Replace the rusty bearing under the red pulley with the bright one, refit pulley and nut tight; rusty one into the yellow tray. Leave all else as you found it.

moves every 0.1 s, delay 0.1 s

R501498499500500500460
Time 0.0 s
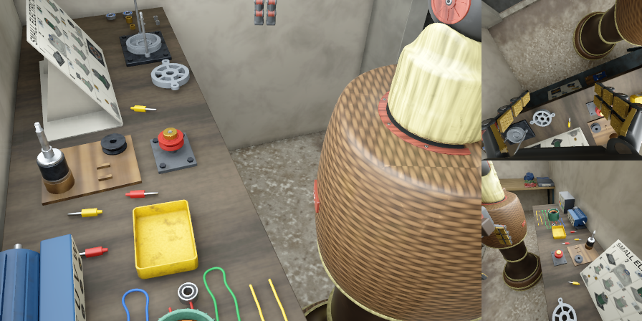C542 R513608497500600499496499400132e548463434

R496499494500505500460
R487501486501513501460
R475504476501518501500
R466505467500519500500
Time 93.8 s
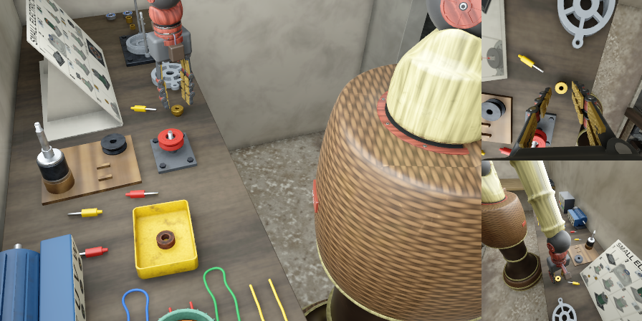C542 R457662488500600500586500551045e504507448

R501509498500500500477
R500503499
R501500499
hold
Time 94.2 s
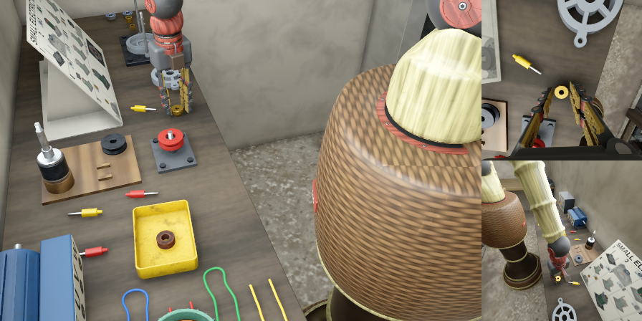C542 R457667488500600499586500551034e502511449

hold
hold
hold
hold
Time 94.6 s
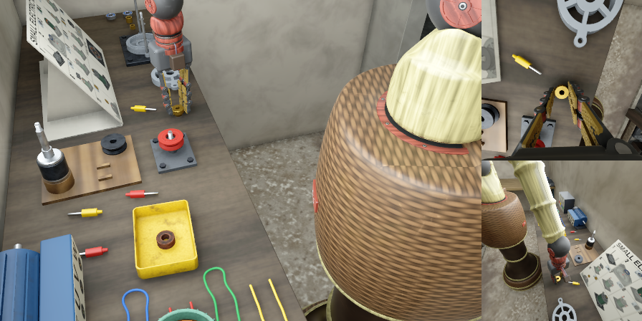C542 R457667488500600500586500551029e502511449

R501497499
hold
hold
hold
R501486499
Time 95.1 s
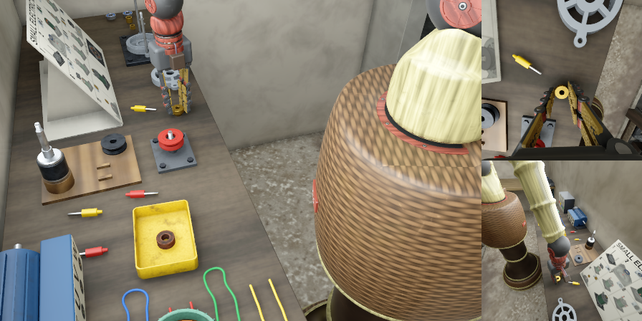C542 R457667488500600500586500551029e503511449

R501472498501499500500
R501456493501496500500
R502451483500493500500
R501456469500491500500
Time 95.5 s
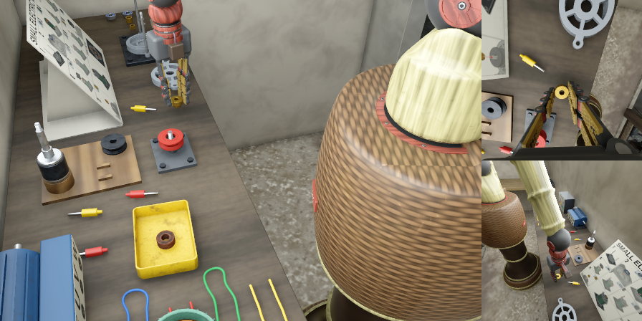C542 R457657487500600501585500553029e505503446

R502468455499491499500
R503483446499492499500
R502493444499492500500
R502501445499491500500
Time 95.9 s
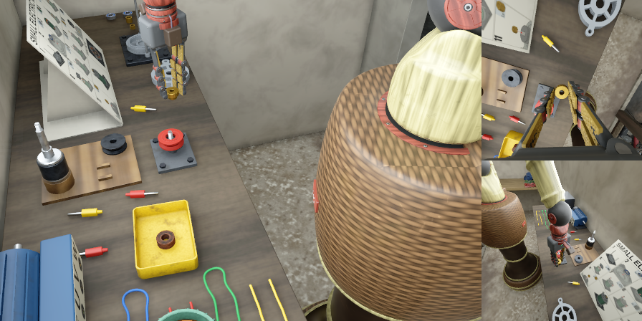C542 R458643470500600501578500563029e508489434

R502504450499491500500
R503508465499491500500
R502510481500492500500
R502507492
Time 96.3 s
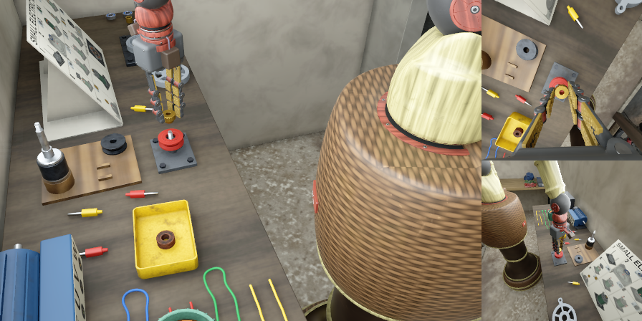C542 R458645450500600501569500572029e506486424

hold
hold
hold
R501501499
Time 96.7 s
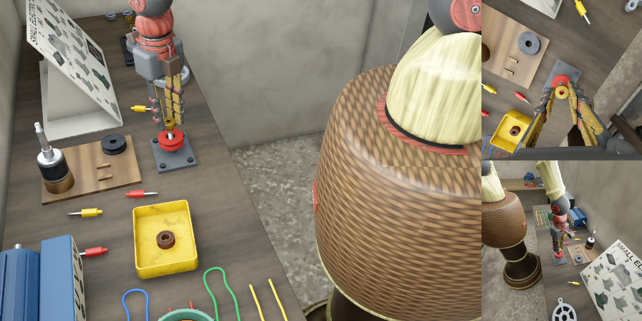C542 R458648449500600500566500575029e505488423

R500503499500499500500
R500505499
R500504499
R501505499
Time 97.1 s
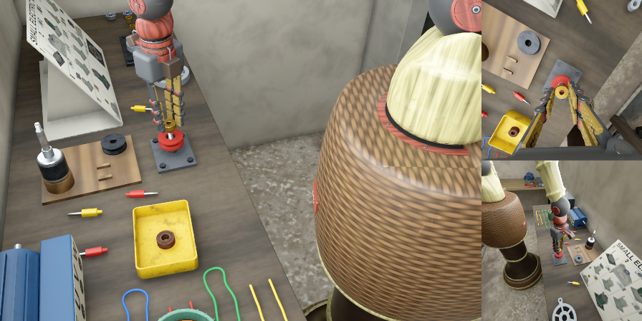C542 R458650448500600500566500575029e504489424

R501505499
R502505499
R501504499
R501503499
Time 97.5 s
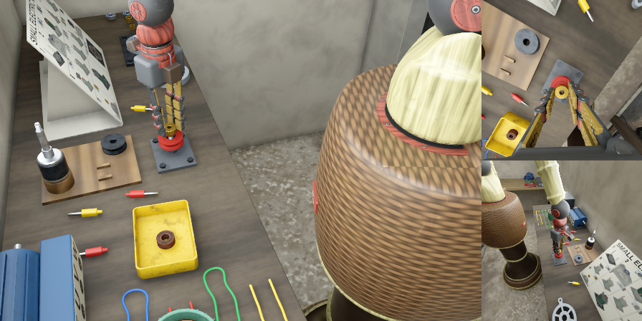C542 R458652448500600500566500575029e503491424

R501502499500504501500
R501500500500523501500
R501499500500544501500
R501499500499555500500
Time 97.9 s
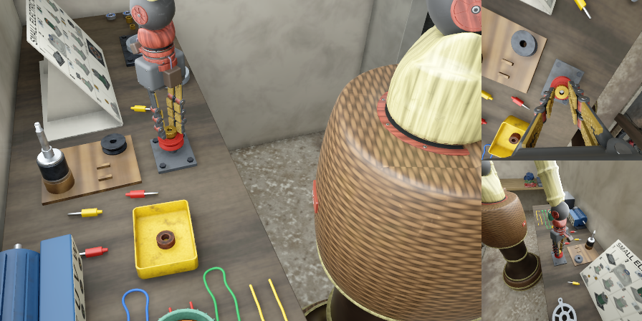C542 R458654448500600500575500566029e502492425

R502499500499557501500
R502499500500557501500
R502499500500557501500
R502499500500557501500
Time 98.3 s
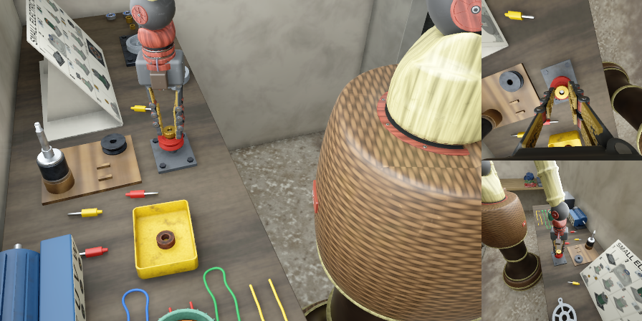C542 R458654448500600500600500491029e502492425

R502499500500557500500
R502499499500557500500
R502499499500557501500
R502499499499557501500
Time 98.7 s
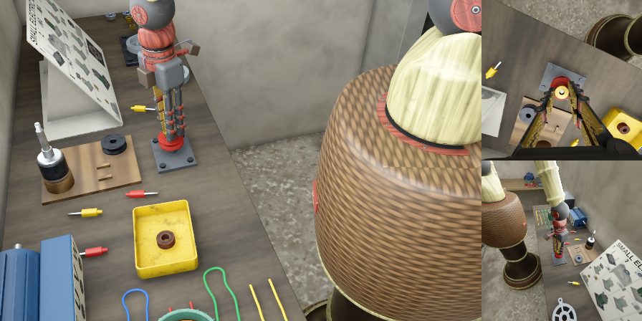C542 R458654448500600500561500420029e503492425

R502499499499557501500
R502499499500557500500
R502499499499557500500
R502499499499557500500
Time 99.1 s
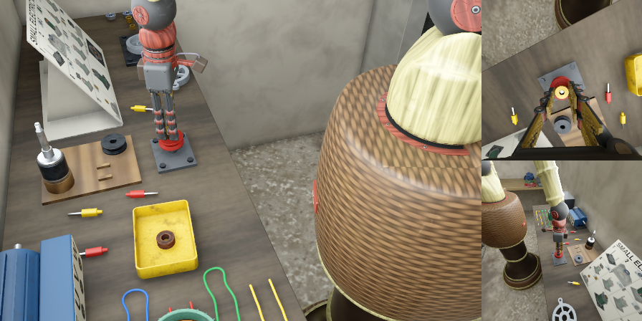C542 R459654448500600500482500402029e503492425

R502499499499557500500
R501499499499557500500
R501499498500557500500
R501499498500556501500
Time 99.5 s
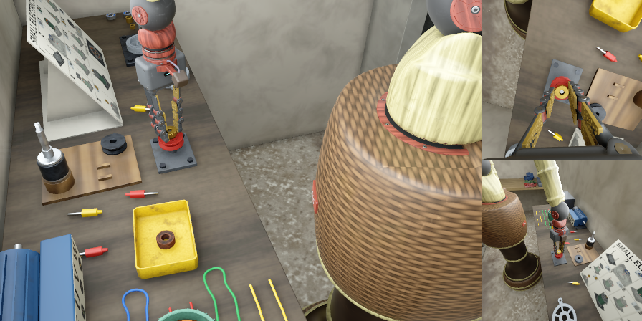C542 R458654448500600500415500447029e503492425

R501499499500556501500
R501499499499557501500
R501499499500557501500
R501499499500557501500
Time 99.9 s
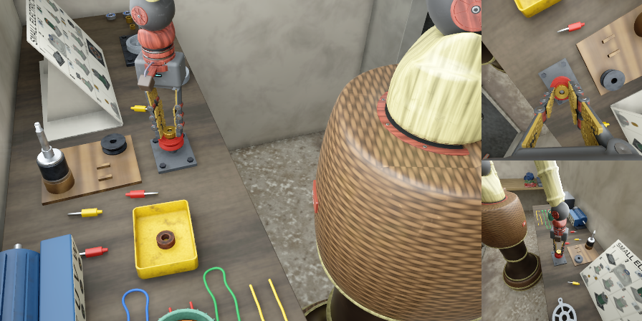C542 R458654448500600500403500526029e503492425

R501499499500557500500
R501499499500557501500
R501499499500557501500
R500499500500557500500
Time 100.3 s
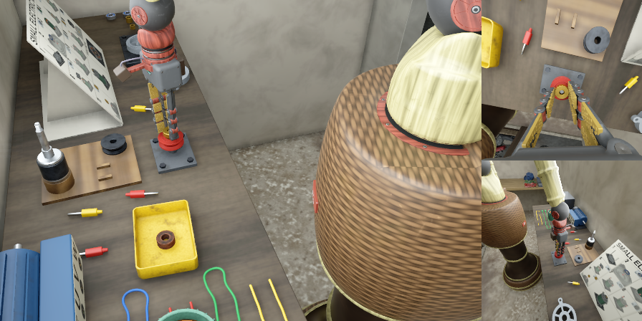C542 R458654448500600500454500589029e503492425

R500499500500553500500
R501499500500534500500
hold
hold
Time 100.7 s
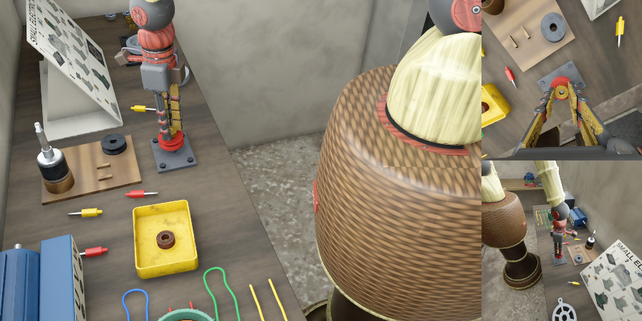C542 R458654448500600500522500598029e503493425

hold
R501498499500498500510
R502498499500496500508
hold
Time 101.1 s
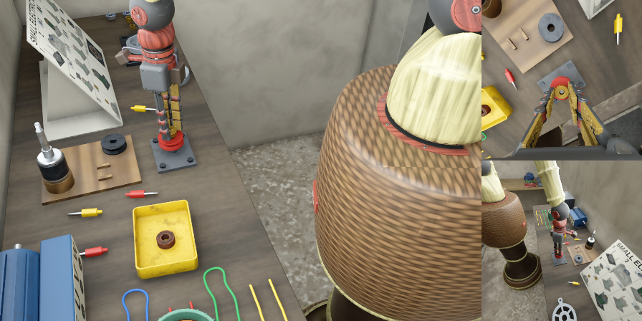C542 R458654448500600500522500598029e503493425

R502498500500495500500
R502498500500478500500
R500497499500459500500
R500498499500449500500
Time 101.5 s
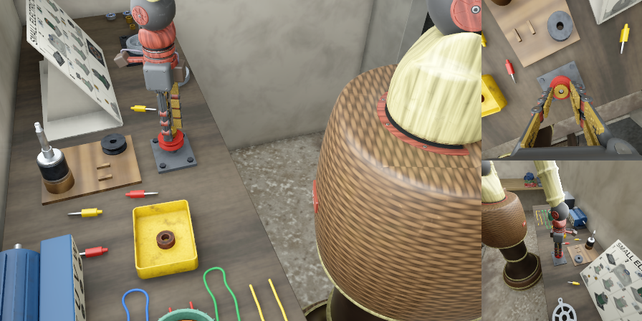C542 R459654448500600500500500600037e503492425

R500498499500447500500
R501498499500446500500
R501498499501446500500
R501498499501447500500
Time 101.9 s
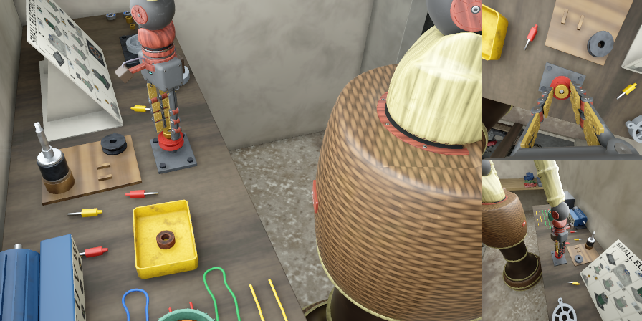C542 R458654448500600500430500571037e503492425

R501498499500447500500
R501498499500447500500
R501499499500447500500
R501499499500447500500
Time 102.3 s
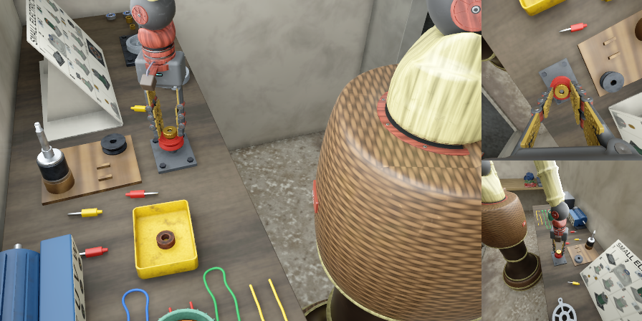C542 R458654448500600500400500502037e503492425

R501498499501446500500
R501498500501446500500
R501498499501447500500
R501499499500447500500
